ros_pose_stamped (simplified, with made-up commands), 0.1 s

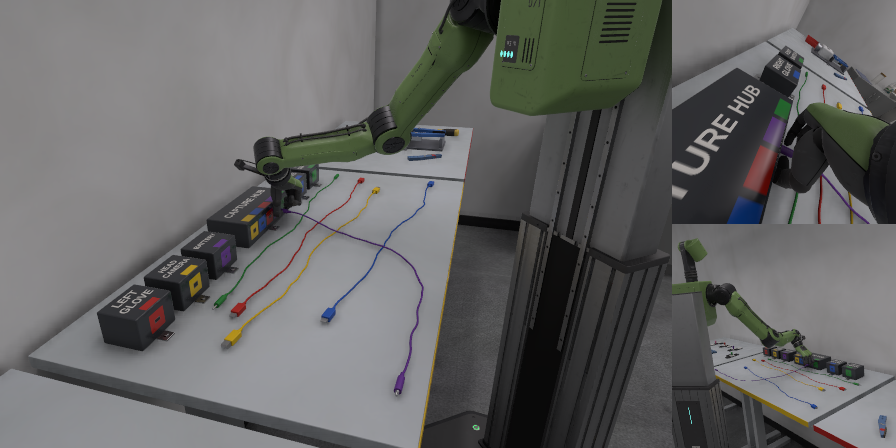R 379 -524 23, 5 -4 -100, -68 -73 0, 10, tips 17 30 107, 18 64 108, 6 45 70, -10 42 63. Base. Camera 668 607 517, -33 -85 -41, -93 36 -1
pose: {position: {x: 0.3793, y: -0.5238, z: 0.0227}, orientation: {x: 0.930, y: -0.367, z: 0.028, w: 0.009}}
gripper: {position: 0.0095}
thumb: {thumb_x: 0.0166, thumb_y: 0.0298, thumb_z: 0.1067}
index: {index_x: 0.0180, index_y: 0.0642, index_z: 0.1077}
middle: {middle_x: 0.0062, middle_y: 0.0445, middle_z: 0.0705}
ring: {ring_x: -0.0102, ring_y: 0.0418, ring_z: 0.0625}
base: {forward: 0.0000, left: 0.0000, turn_left: 0.000}

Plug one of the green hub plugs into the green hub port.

pose: {position: {x: 0.3750, y: -0.5208, z: 0.0225}, orientation: {x: 0.930, y: -0.367, z: 0.028, w: 0.010}}
gripper: {position: 0.0081}
thumb: {thumb_x: 0.0167, thumb_y: 0.0302, thumb_z: 0.1066}
index: {index_x: 0.0180, index_y: 0.0632, index_z: 0.1077}
middle: {middle_x: 0.0062, middle_y: 0.0437, middle_z: 0.0728}
ring: {ring_x: -0.0102, ring_y: 0.0398, ring_z: 0.0655}
base: {forward: 0.0002, left: 0.0000, turn_left: 0.001}
